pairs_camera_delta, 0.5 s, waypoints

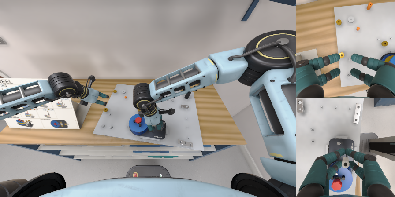R 44 126 484, 27 60 75, -8 79 -61, 0, tips 19 -7 129, 19 5 128, -19 15 131, -19 -15 132. L -264 8 550, 11 24 97, 97 20 -16, 21, tips 19 18 109, 19 -18 109, -19 -19 109, -19 19 109. Base. Head 0 52. Camera 581, 0 -62 -78

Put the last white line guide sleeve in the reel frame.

R: position x=-1 y=+5 z=+0 rotation rx=-0.4 ry=-0.1 rz=+0.2 thumb thumb_x=+0 thumb_y=+3 thumb_z=-1 index index_x=+0 index_y=-5 index_z=-2 middle middle_x=+0 middle_y=-15 middle_z=-6 ring ring_x=+0 ring_y=+15 ring_z=-6 | L: position x=+0 y=+0 z=+0 grip=+1 index index_x=+0 index_y=+0 index_z=-1 middle middle_x=+0 middle_y=+0 middle_z=+0 ring ring_x=+0 ring_y=+0 ring_z=+0 | base forward=+0 left=+0 turn_left=+0.0
